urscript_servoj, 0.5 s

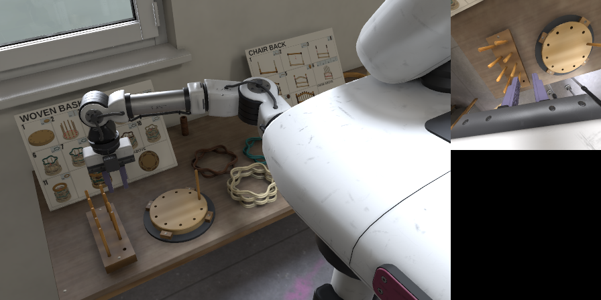R joints 9 101 -90 82 -78 92 -102, 732 310 175, -1 0 -100, -10 -99 0, 26. Torso joints 610. Base. Camera -59 389 813, 72 -36 -59, -47 -88 -5
servoj([0.1627, 1.7714, -1.5729, 1.4292, -1.3652, 1.6026, -1.7726])
rq_move(194)
set_torso([0.610])
set_base([0.000, 0.000, 0.0000])

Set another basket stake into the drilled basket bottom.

servoj([0.0701, 1.6958, -1.6417, 1.3616, -1.4329, 1.5272, -1.7576])
